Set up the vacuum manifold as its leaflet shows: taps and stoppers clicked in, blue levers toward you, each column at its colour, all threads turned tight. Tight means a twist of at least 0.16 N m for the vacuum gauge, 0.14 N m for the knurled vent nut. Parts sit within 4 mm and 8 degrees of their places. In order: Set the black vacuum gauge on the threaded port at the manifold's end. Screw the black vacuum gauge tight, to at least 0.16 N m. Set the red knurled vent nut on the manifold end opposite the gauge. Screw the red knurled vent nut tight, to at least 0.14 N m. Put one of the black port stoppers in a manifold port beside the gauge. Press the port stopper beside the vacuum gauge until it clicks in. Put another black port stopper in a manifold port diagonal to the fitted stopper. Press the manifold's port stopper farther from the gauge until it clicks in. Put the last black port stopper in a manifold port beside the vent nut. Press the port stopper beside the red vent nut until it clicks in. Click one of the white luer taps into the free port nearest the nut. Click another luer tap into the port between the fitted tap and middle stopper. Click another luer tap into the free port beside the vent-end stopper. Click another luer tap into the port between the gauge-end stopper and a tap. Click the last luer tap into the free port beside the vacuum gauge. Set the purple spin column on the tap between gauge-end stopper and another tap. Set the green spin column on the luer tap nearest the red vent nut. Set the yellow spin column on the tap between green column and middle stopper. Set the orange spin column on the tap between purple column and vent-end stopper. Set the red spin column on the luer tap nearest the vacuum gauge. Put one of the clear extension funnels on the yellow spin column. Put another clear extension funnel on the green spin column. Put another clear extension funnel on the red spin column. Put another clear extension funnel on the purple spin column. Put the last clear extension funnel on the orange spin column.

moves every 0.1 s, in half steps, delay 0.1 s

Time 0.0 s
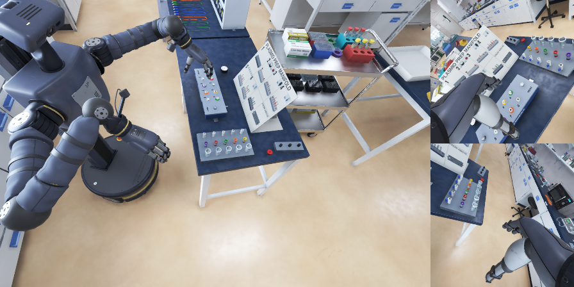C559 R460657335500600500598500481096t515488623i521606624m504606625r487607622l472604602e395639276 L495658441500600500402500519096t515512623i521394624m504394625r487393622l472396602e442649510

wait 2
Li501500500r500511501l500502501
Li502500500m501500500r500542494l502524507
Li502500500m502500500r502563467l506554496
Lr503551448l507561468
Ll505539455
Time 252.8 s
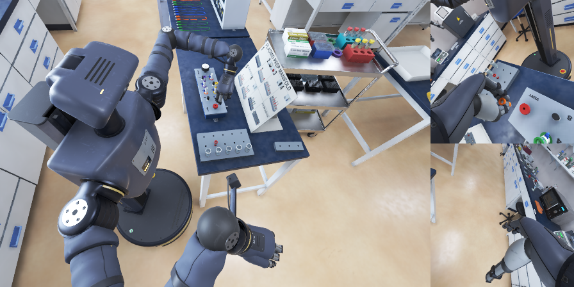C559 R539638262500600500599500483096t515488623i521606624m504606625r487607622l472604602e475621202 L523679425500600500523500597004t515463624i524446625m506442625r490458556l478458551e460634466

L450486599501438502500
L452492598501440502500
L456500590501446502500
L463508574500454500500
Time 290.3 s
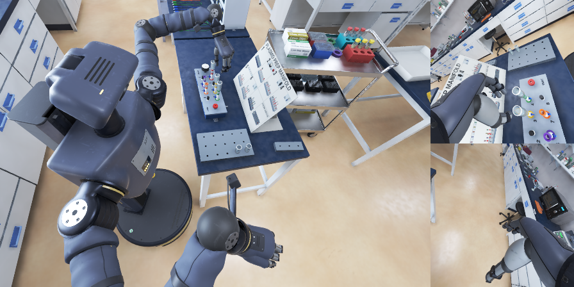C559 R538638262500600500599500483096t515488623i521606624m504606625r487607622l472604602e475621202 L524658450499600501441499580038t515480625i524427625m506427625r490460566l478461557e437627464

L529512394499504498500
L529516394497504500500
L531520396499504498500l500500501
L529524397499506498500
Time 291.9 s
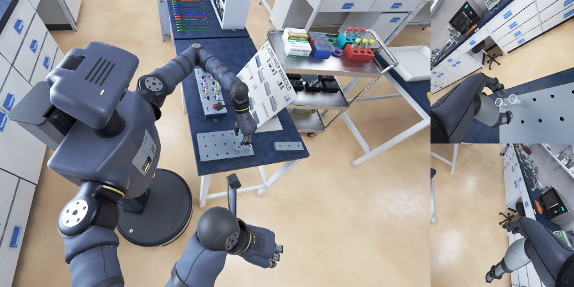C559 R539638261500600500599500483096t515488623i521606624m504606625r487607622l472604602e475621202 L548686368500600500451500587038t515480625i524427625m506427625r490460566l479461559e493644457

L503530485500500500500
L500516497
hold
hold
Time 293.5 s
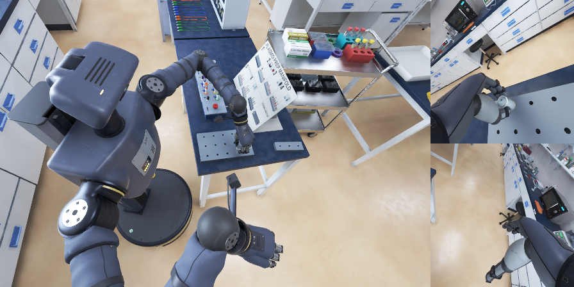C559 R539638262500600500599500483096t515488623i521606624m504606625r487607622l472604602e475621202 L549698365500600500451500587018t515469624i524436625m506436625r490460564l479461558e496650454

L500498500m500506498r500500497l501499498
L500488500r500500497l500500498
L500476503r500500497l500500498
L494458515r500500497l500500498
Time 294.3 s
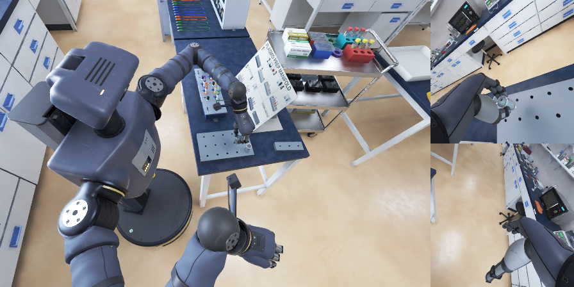C559 R539638261500600500599500483096t515488623i521606624m504606625r487607622l472604602e475621202 L546684373500600500451500587018t515469624i524436625m507436625r491460558l479460553e490644458

L464438584r499499499l500499499
L463440587501498502500
L463444587
L464448588500498500500r500499499
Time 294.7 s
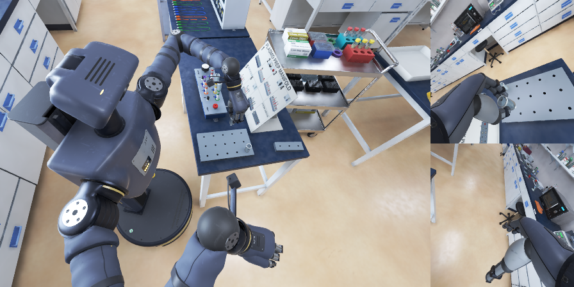C559 R539638262500600500599500483096t515488623i521606624m504606625r487607622l472604602e475621202 L538671392500600500449500586018t515469624i524436625m507436625r490459557l478458552e471635465

L463450589500498500500
L462452592e420486501
L462454592500498503500
L461458593
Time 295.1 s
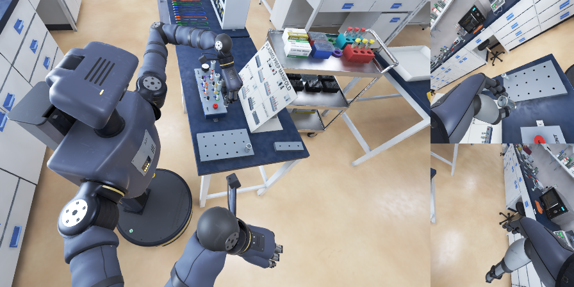C559 R538638261500600500599500483096t515488623i521606624m504606625r487607622l472604602e475621202 L529660411501600500448501586018t515469624i524436625m507436625r490458556l478458551e452629466

L459460595501496502500
L460464596
L460468596
L460474599501498502500
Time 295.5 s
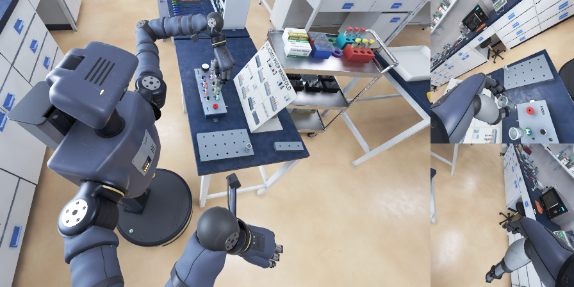C559 R538638261500600500599500483096t515488623i521606624m504606625r487607622l472604602e475621202 L519651434500600500446500584018t515469624i524436625m507436625r490458556l478458551e435628464

L460480599
L459492600500498500500
L459506600500498500500
L462530592501496502500
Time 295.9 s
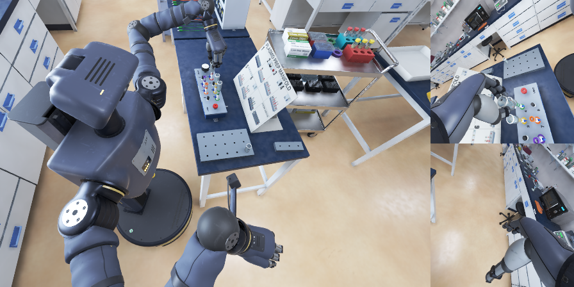C559 R538638262500600500599500483096t515488623i521606624m504606625r487607622l472604602e475621202 L510649455501600499445501584018t515469624i524436625m507436625r490458556l478458551e428628462

L467552581
L477568556
L487570533
L495554514
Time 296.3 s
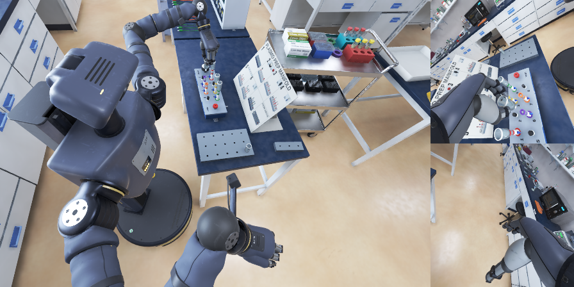C559 R538638262500600500599500483096t515488623i521606624m504606625r487607622l472604602e475621202 L505660467500600499444501583018t515469624i524436625m507436625r490458556l478458551e425629461

L498534504
L499516498
hold
hold
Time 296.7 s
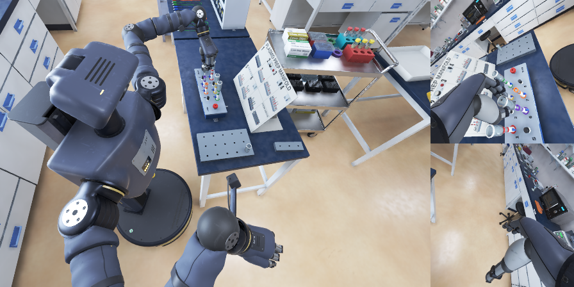C559 R539638262500600500599500483096t515488623i521606624m504606625r487607622l472604602e475621202 L504667469500600500444500583018t515469624i524436625m507436625r490458556l478458551e423631460

L502508499
L502518499
L502520499
L500518500
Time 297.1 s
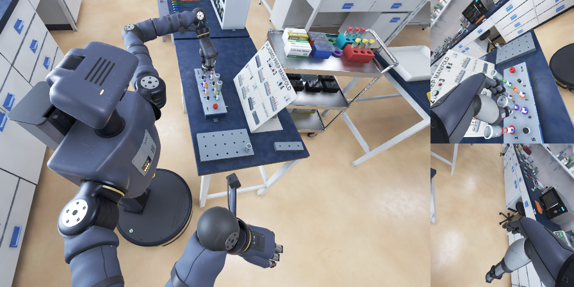C559 R539638262500600500599500483096t515488623i521606624m504606625r487607622l472604602e475621202 L505669468500600500444500583018t515469624i524436625m507436625r490458556l478458551e423631460

L497520502
L496522505
L498516504
hold
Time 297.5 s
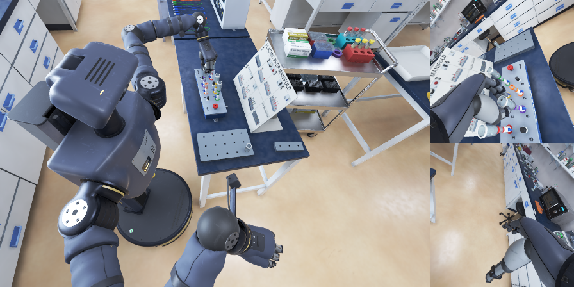C559 R538638262500600500599500483096t515488623i521606624m504606625r487607622l472604602e475621202 L504674469500600500444500583018t515469624i524436625m507436625r490458556l478458551e423632460

L500504500
L500504500
Lt501492498i500504499m499505498r500499499
L498502501t500497500i500501500m500502500r500499500
Lt500501500i500499500m500499500r500501500
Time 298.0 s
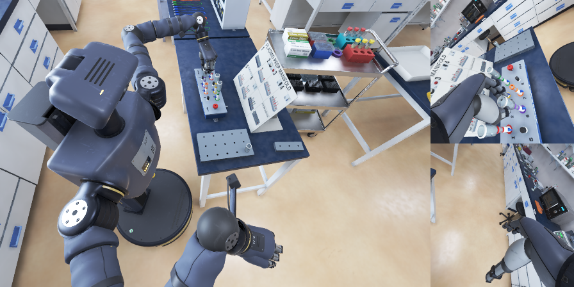C559 R538638261500600500599500483096t515488623i521606624m504606625r487607622l472604602e475621202 L504674469500600500444500583018t515470624i524437625m506437625r490458556l478458551e423632460

Lt500502500i500498500m501497500r500501500
L500500500t500503500i500496500m500496500
L500488500t500504500i500495500m500496500
L500474497t500507500i500493500m500493500r500501502l500501501
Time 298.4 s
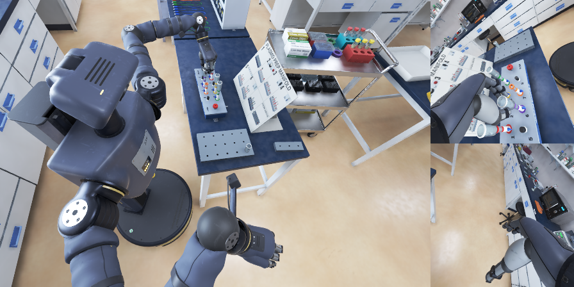C559 R539638262500600500599500483096t515488623i521606624m504606625r487607622l472604602e475621202 L504674469500600500444500583024t515473625i524433625m507433625r490458556l478458551e422632460

L507452487t500506500r500501506l501502505
L517438469m500496500r500501505
L532442443l500501503
L545456420r500500502l500500502
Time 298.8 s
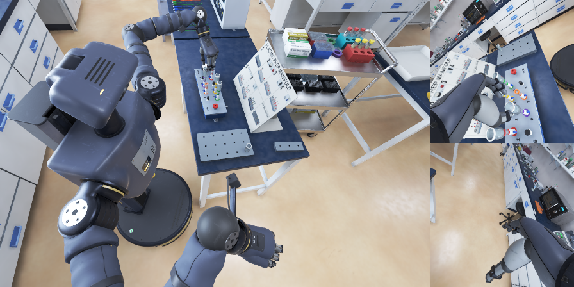C559 R538638262500600500599500483096t515488623i521606624m504606625r487607622l472604602e475621202 L507663465500600500444500583037t515479625i524427625m507427625r490460561l479460556e425630461

L552476407r500500502
L554492403l500500502
L554504400r500500502l500500502
L553512401r500500502
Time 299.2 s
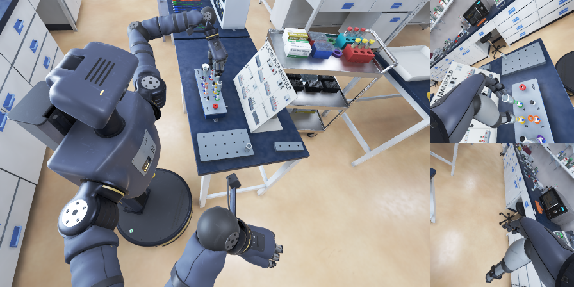C559 R539638261500600500599500483096t515488623i521606624m504606625r487607622l472604602e475621202 L516659447500600500444499583037t515479625i524427625m507427625r490460563l478461557e430629463

L554516403r500500502
L554520403l501500501
L552524404
L554528406
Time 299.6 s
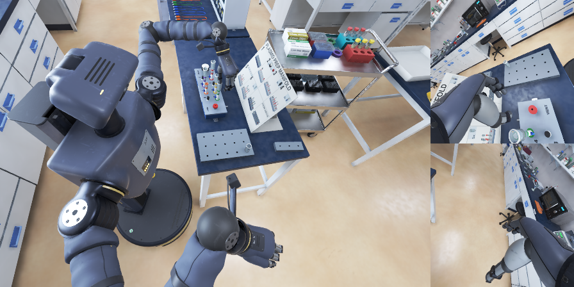C559 R538638262500600500599500483096t515488623i521606624m504606625r487607622l472604602e475621202 L528662426499600500444499583037t515479625i524427625m507427625r490460565l479461559e443629465

L552530407
L552534407
L551536405
L552538407
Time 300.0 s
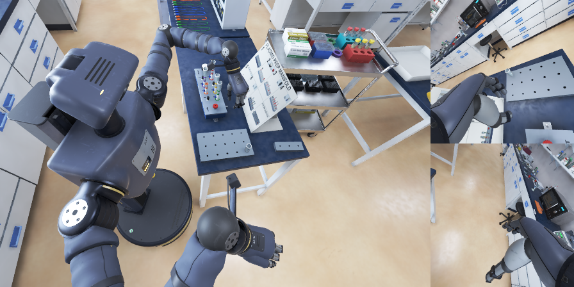C559 R538638262500600500599500483096t515488623i521606624m504606625r487607622l472604602e475621202 L541670404499600500444499583037t515479625i524427625m507427625r490460566l479461560e466633466

L550540408
L549542409
L548546412e590528466
L548548415e585526460
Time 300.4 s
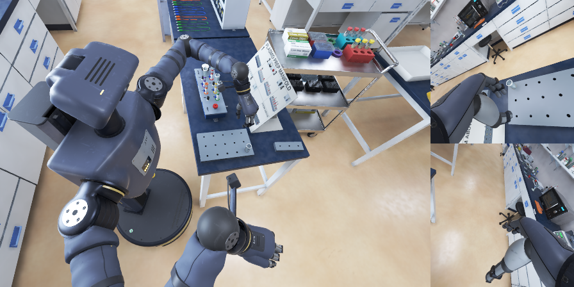C559 R539638262500600500599500483096t515488623i521606624m504606625r487607622l472604602e475621202 L552679384499600500444500583037t515479625i524427625m507427625r490460566l479461560e488641459

L543548424
L534548439
L521538461
L511526481
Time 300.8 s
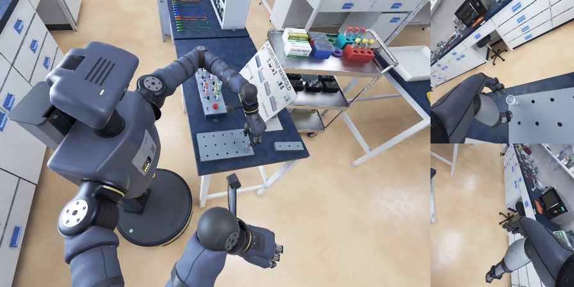C559 R539638261500600500599500483096t515488623i521606624m504606625r487607622l472604602e475621202 L560688370499600500444499583037t515479625i524427625m507427625r490460566l479461560e499646453

L504514495
hold
hold
hold
